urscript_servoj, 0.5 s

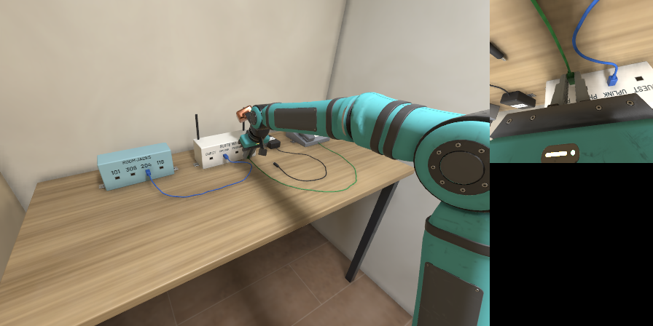R joints 22 11 96 2 46 -4, 800 -298 53, 43 -15 -89, 33 94 0, 14. Camera 280 341 498, 55 -66 -51, -76 -65 2
servoj([0.3895, 0.1835, 1.6738, 0.0304, 0.8047, -0.0693])
rq_move(223)

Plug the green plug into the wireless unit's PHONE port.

servoj([0.3599, 0.1918, 1.6613, 0.0148, 0.8062, -0.0312])
rq_move(255)
